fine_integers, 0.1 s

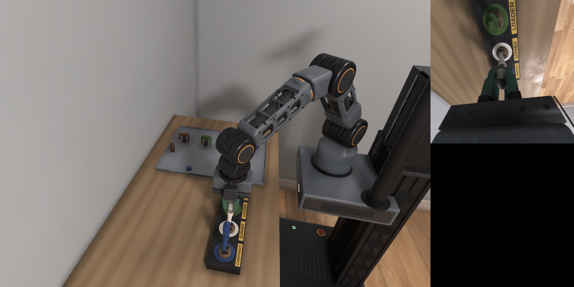R 405 392 139, -1 -1 -100, -100 -2 1, 17. Base. Camera 361 884 683, 15 -80 -58, -98 -21 3
40524,39189,13899,22348,-21916,32,1676,0,0,0

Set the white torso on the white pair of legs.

40524,39204,13386,22348,-21916,31,0,11,0,-6
